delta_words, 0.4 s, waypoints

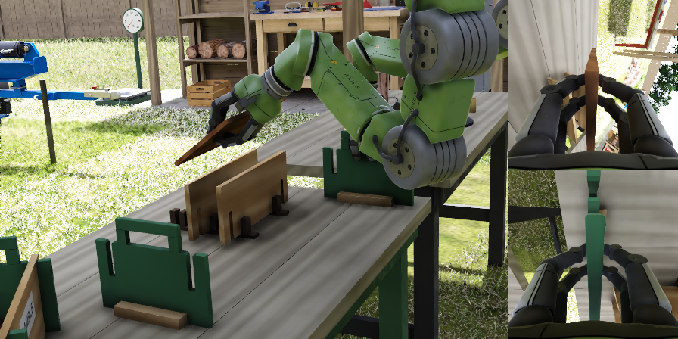R 248 464 1779, 0 100 0, -45 -1 -89, 5, tips 19 -9 145, 18 12 145, -18 11 145, -18 -10 145. L -85 308 1424, -70 60 38, -53 -80 28, 2, tips 18 8 146, 18 -10 146, -18 -10 146, -18 8 145. Base. Camera 583, -2 26 96, 100 6 0

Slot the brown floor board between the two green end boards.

R up 1 close 5t500529482i500459471m500460472r500539472 L right 59 down 9 away 39 tipaway 11 cw 1 tipleft 20 close 2t500471481i500541470m500541470r500461472 B500500500
